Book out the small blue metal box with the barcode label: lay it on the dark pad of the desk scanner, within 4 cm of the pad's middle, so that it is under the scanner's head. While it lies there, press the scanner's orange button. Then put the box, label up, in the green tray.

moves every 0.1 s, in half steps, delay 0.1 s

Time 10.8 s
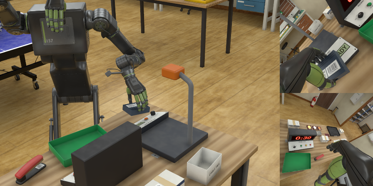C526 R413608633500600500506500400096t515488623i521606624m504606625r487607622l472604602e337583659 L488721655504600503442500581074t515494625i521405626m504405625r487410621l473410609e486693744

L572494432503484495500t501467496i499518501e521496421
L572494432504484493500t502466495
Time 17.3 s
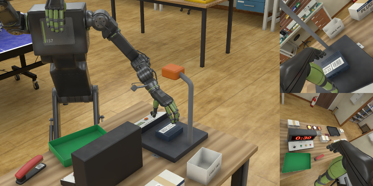C526 R413608633500600500506500400096t515488623i521606624m504606625r487607622l472604602e337583659 L519724629505600496425507566096t515513623i521394624m504394625r487393621l472399604e491691723

L519494476504500505500
L509496487
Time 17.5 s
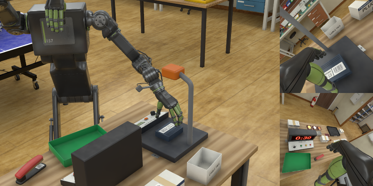C526 R413608633500600500506500400096t515488623i521606624m504606625r487607622l472604602e337583659 L522723624500600500425500566096t515513623i521394624m504394625r487393621l472399604e493688716

hold
hold
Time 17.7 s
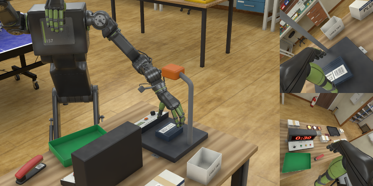C526 R413608633500600500506500400096t515488623i521606624m504606625r487607622l472604602e337583659 L523723623500600501425499566096t515513623i521394624m504394625r487393621l472399604e493688714

hold
hold
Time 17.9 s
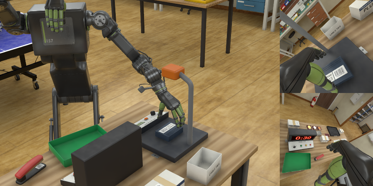C526 R413608633500600500506500400096t515488623i521606624m504606625r487607622l472604602e337583659 L523723623500600501425500567096t515513623i521394624m504394625r487393621l472399604e493688714

L496506503
L496518503t500496501i500504501m500504500r500504500l500499500
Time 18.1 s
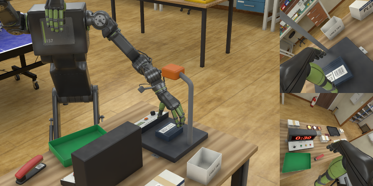C526 R413608633500600500506500400096t515488623i521606624m504606625r487607622l472604602e337583659 L523723623500600501425500567096t515513623i521394624m504394625r487393621l472399604e493688714

L495532504499498502500t500491502i500507502m500502500
L495540504497498501500t500497501i500503501m500503500
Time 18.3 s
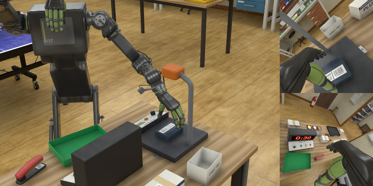C526 R413608633500600500506500400096t515488623i521606624m504606625r487607622l472604602e337583659 L523725623500600501425500567096t516512623i521395624m504394625r487394621l472399604e492688714

L496538503m500502500
L496530503
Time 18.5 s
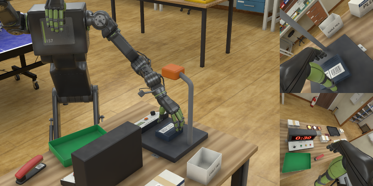C526 R413608633500600500506500400096t515488623i521606624m504606625r487607622l472604602e337583659 L523730623499600500425500566094t516507624i521399626m504396625r487397621l472398604e491690715

L497520501
L499512502
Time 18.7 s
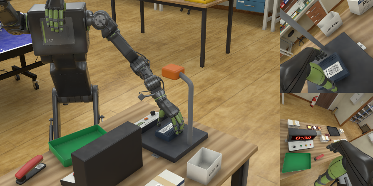C526 R413608633500600500506500400096t515488623i521606624m504606625r487607622l472604602e337583659 L523734623499600500425500566096t516508624i521398625m504398625r487397621l472398604e490691715

hold
hold
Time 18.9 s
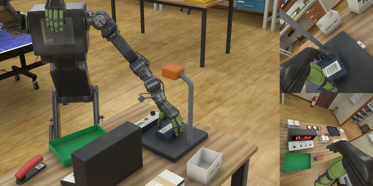C526 R413608633500600500506500400096t515488623i521606624m504606625r487607622l472604602e337583659 L523736623500600500425500566096t516509624i521398625m504398625r487397621l472398604e489691715

Lt499494500i500506500m500506500r500506500l500502501
Lt499487500i500512500m500512500r500512500l500507503
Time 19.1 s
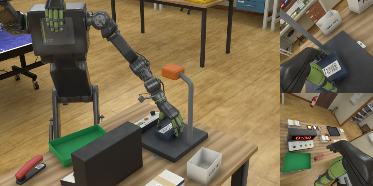C526 R413608633500600500506500400096t515488623i521606624m504606625r487607622l472604602e337583659 L523736623500600500425500566096t516509624i521398625m504398625r487397621l472398604e489691715

Lt500488500i500511500m500512500r500512500
Lt500496501i499500500m500501500r500505500l500506503
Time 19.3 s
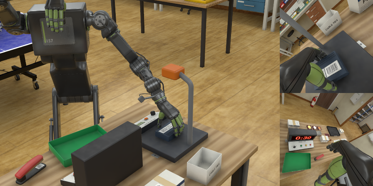C526 R413608633500600500506500400096t515488623i521606624m504606625r487607622l472604602e337583659 L523736623500600500425500566083t515502625i521405626m504404625r487403621l472401605e489691715

Lt501482501i499506501m500501500r500503500
Lt502462498i499516501m500506500r500504500
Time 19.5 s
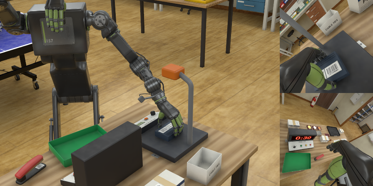C526 R413608633500600500506500400096t515488623i521606624m504606625r487607622l472604602e337583659 L523736623500600500425500566078t515500624i521407626m504408625r487408621l472405607e489691715

Lt503453493i500523500m500511499r501507500
L499488502t502456493i500524500m500512499r501509500
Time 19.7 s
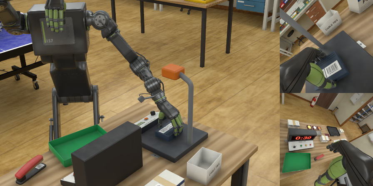C526 R413608633500600500506500400096t515488623i521606624m504606625r487607622l472604602e337583659 L523736623500600500425500566074t516496625i520407626m504407625r487407621l472407608e489691715

L499478502t501455491i500527499m500515499l500502501
L499464502
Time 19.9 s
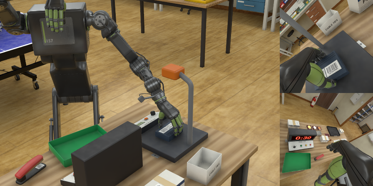C526 R413608633500600500506500400096t515488623i521606624m504606625r487607622l472604602e337583659 L523735623499600500425500566074t517495626i521407626m504407625r487407621l472407608e489691715

L497456501
L497458501t500455491
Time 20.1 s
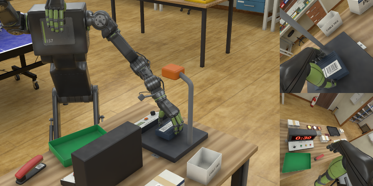C526 R413608633500600500506500400096t515488623i521606624m504606625r487607622l472604602e337583659 L523732623500600500425500566073t517495625i521407626m504407625r487407621l472408608e490690715

L497472501
L497484501
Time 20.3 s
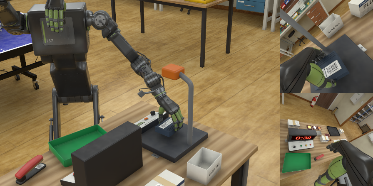C526 R413608633500600500506500400096t515488623i521606624m504606625r487607622l472604602e337583659 L523728623500600499425500566073t517495625i521407626m504407625r487407621l472409609e491690715

hold
hold
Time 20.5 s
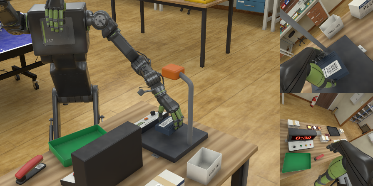C526 R413608633500600500506500400096t515488623i521606624m504606625r487607622l472604602e337583659 L523727623500600499425500566073t517495625i521407626m504407625r487407621l472409609e491689715

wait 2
Lt499455491m501514499
L498494504
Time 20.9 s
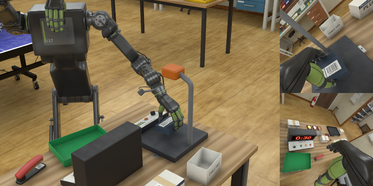C526 R413608633500600500506500400096t515488623i521606624m504606625r487607622l472604602e337583659 L523727623500600499425500566073t517495625i521407626m504407625r487407621l472409609e491689715

Le506494501
L498494504
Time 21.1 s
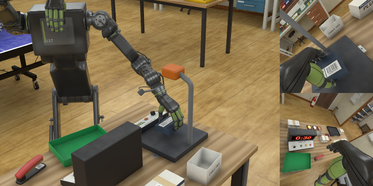C526 R413608633500600500506500400096t515488623i521606624m504606625r487607622l472604602e337583659 L523727623500600500425500566074t516496625i521407626m504407625r487407621l472409609e491689715

hold
hold
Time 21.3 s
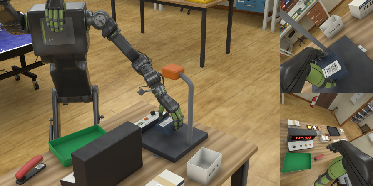C526 R413608633500600500506500400096t515488623i521606624m504606625r487607622l472604602e337583659 L523727623500600500425500566074t516496625i521407626m504407625r487407621l472409609e492689715

hold
L490482502
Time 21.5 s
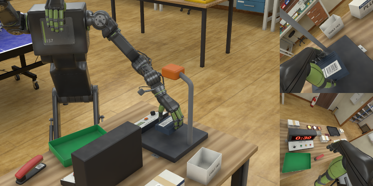C526 R413608633500600500506500400096t515488623i521606624m504606625r487607622l472604602e337583659 L523727623500600500425500566074t516496625i521407626m504407625r487407621l472409609e492689715

L478470500
L448470495501502498500
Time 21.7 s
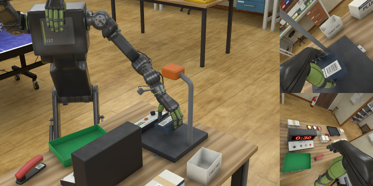C526 R413608633500600500506500400096t515488623i521606624m504606625r487607622l472604602e337583659 L522725623500600500425500566074t515496625i521407626m504407625r487407621l472409609e492689715

L416478492501506498500
L395486490500508500500
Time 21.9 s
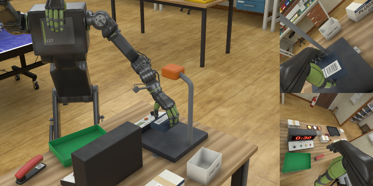C526 R413608633500600500506500400096t515488623i521606624m504606625r487607622l472604602e337583659 L515723622500600500425500567074t515496625i521407626m504407625r487407621l472409609e491689715

L387492491500508500500
L386496490500508500500
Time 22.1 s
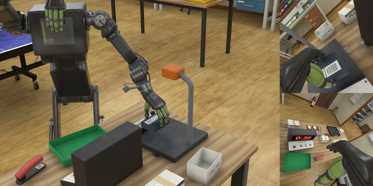C526 R413608633500600500506500400096t515488623i521606624m504606625r487607622l472604602e337583659 L504722621500600500428500569074t515496625i521407626m504407625r487407621l472409609e488691713

L386496490500508500500
L386496490502510501500
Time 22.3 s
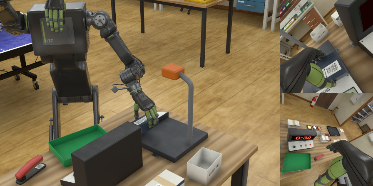C526 R413608633500600500506500400096t515488623i521606624m504606625r487607622l472604602e337583659 L488722619501600500430501571074t515496625i521407626m504407625r487407621l472409609e481695711

L386498490502510501500e460516472
L387496488500510500500e459514471
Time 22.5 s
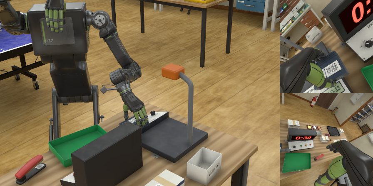C526 R413608633500600500506500400096t515488623i521606624m504606625r487607622l472604602e337583659 L479722618500600500432500574074t515496625i521407626m504407625r487407621l472409609e479697709

L388496489500510500500e452514470
L387496488499510502500e446512469
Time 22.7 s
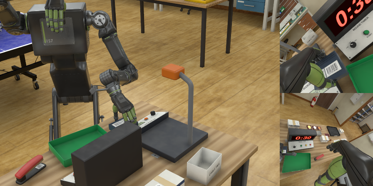C526 R413608633500600500506500400096t515488623i521606624m504606625r487607622l472604602e337583660 L467722617501600500435500576074t515496625i521407626m504407625r487407621l472409609e474698706

L386496490500508500500e442510469
L386496490500508500500e441506467
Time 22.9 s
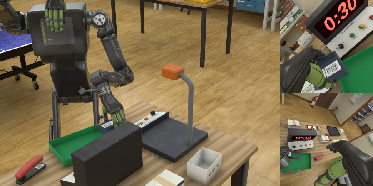C526 R413608633500600500506500400096t515488623i521606624m504606625r487607622l472604602e337583660 L455722615500600500438500578074t515496625i521407626m504407625r487407621l472409609e468700703

L387500491502508501500e442502468
L395514490502508501500e460496468
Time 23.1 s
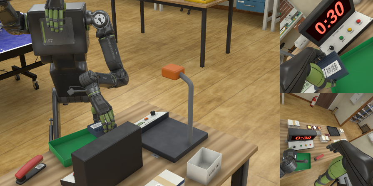C526 R413608633500600500506500400096t515488623i521606624m504606625r487607622l472604602e337583660 L440722614500600500440500580074t515496625i521407626m504407625r487407621l472409609e459700698

L409532493e470496475
L441554496499502502500e490496488
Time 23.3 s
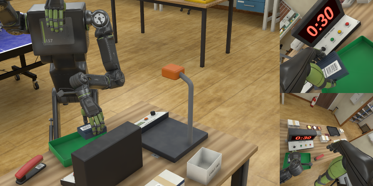C526 R413608633500600500506500400096t515488623i521606624m504606625r487607622l472604602e337583660 L432724613501600501442500581074t515496625i521407626m504407625r487407621l472409609e457700696

L471566499e504498500
L493562501e505502507
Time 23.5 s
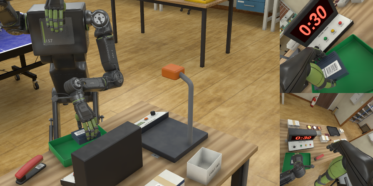C526 R413608633500600500506500400096t515488623i521606624m504606625r487607622l472604602e337583660 L426733612500600500442500582074t515496625i521407626m504407625r487407621l472409609e456700695

L500550504
L501532503500500500500
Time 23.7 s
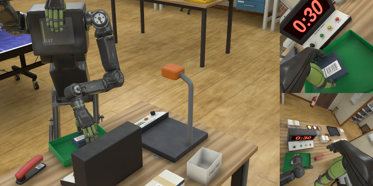C526 R413608633500600500506500400096t515488623i521606624m504606625r487607622l472604602e337583660 L426738612500600500442500582074t515496625i521407626m504407625r487407621l472409609e456700695

L499518502
L499506502
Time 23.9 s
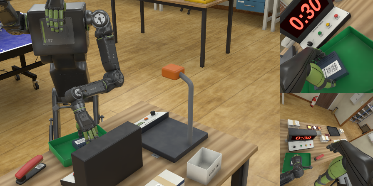C526 R413608633500600500506500400096t515488623i521606624m504606625r487607622l472604602e337583660 L426741612500600500442500582074t515496625i521407626m504407625r487407621l472409609e456700696

hold
hold
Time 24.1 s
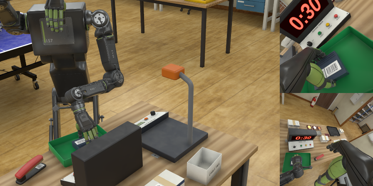C526 R413608633500600500506500400096t515488623i521606624m504606625r487607622l472604602e337583660 L426741612500600499442501582074t515496625i521407626m504407625r487407621l472409609e455701697

hold
L501504503t499477499i500513501m500507500r500505500
Lt501500500i500500501m500501500r500500501
Lt500502500i500498500m500498500r500498500l500498499
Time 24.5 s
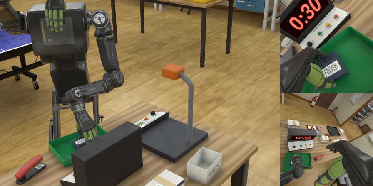C526 R413608633500600500506500400096t515488623i521606624m504606625r487607622l472604602e337583659 L426742612500600499442501582074t515496625i521407626m504407625r487407621l472409609e455701697

Lt500503500i500496500m500496500r500496500l500496498
Lt500503500i500496500m500496500r500496500
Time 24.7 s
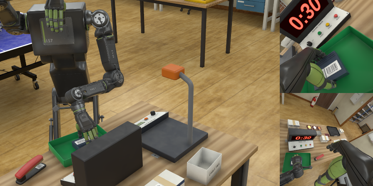C526 R413608633500600500506500400096t515488623i521606624m504606625r487607622l472604602e337583659 L426742612500600500442500582078t516499625i521406626m504405625r487406621l473409609e455701697

Li500498500r500497500l500497499
Li500501500
